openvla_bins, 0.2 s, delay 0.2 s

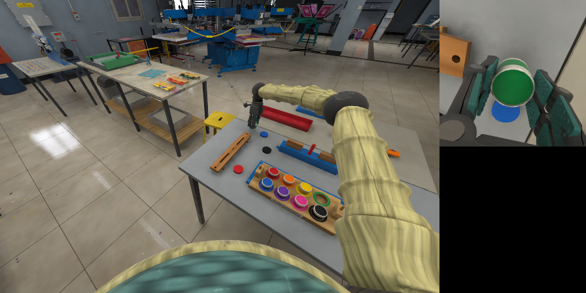R 232 -162 1052, 0 72 69, 58 -56 59, 48. Base. Head -4 43. Camera 680, 0 -73 -69

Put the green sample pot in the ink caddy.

142 144 98 129 128 128 87 128 128 128 128 128
